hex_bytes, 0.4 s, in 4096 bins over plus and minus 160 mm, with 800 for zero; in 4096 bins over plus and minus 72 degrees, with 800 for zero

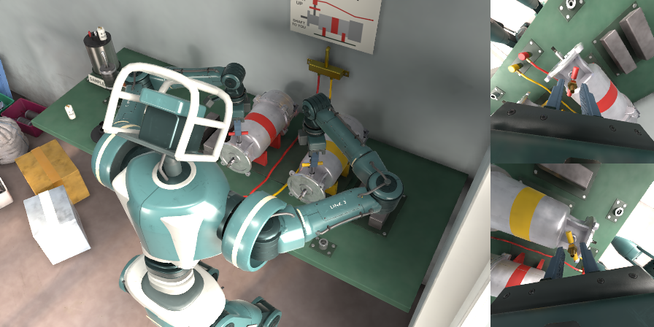R 143 1111 999, 0 100 0, 7 0 -100, 30. L -86 1111 1144, -1 100 -1, -4 1 100, 30. Base. Camera 1328, -4 75 66, 100 6 0

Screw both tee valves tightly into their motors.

8047FA8337FF7FF7ECBA27FF7F383E7F3809813BA2800800800
